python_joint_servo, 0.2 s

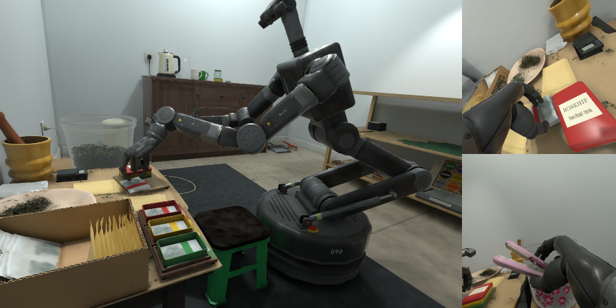R joints 59 30 -27 66 -34 31 118, 752 -177 160, 38 86 -34, 78 -10 61, 37, tips 12 19 124, 24 72 125, 6 71 125, -10 41 61, -22 40 55. L joints 71 5 -25 62 -15 -80 61, 763 213 50, 5 4 -100, -74 -66 -6, 38, tips 15 -20 124, 24 -73 125, 7 -73 125, -10 -40 66, -21 -39 59. Torso joints 22. Base. Camera 538 1031 379, -11 -95 -28, -99 9 8
right.servo_j([1.024, 0.520, -0.475, 1.152, -0.598, 0.546, 2.060])
right.gripper.move(0.037)
right.move_thumb(0.012, 0.019, 0.124)
right.move_index(0.024, 0.072, 0.125)
right.move_middle(0.006, 0.071, 0.125)
right.move_ring(-0.010, 0.041, 0.061)
right.move_little(-0.022, 0.040, 0.055)
left.servo_j([1.242, 0.083, -0.434, 1.078, -0.260, -1.396, 1.070])
left.gripper.move(0.038)
left.move_thumb(0.015, -0.020, 0.124)
left.move_index(0.024, -0.073, 0.125)
left.move_middle(0.007, -0.073, 0.125)
left.move_ring(-0.010, -0.040, 0.066)
left.move_little(-0.021, -0.039, 0.059)
torso.move(0.022)
base.move(0.000, 0.000, 0.000)

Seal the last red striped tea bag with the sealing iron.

right.gripper.move(0.022)
right.move_thumb(0.013, 0.024, 0.124)
right.move_index(0.023, 0.070, 0.126)
right.move_middle(0.006, 0.069, 0.125)
right.move_ring(-0.011, 0.041, 0.061)
right.move_little(-0.021, 0.040, 0.055)
left.servo_j([1.236, 0.076, -0.434, 1.034, -0.267, -1.352, 1.089])
left.move_thumb(0.015, -0.019, 0.124)
left.move_middle(0.006, -0.073, 0.125)
